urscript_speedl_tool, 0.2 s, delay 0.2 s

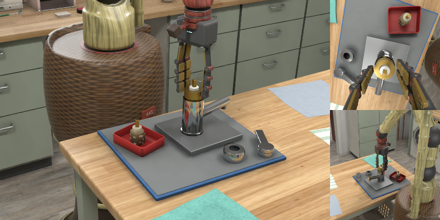R 84 520 1159, 1 100 0, -74 1 67, 57. Camera 674, 1 45 89, 100 -2 0

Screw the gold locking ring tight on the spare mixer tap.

speedl(in_tool([0.000, 0.002, 0.001, -0.01, 0.00, 0.05]), a=5)
rq_move(237)
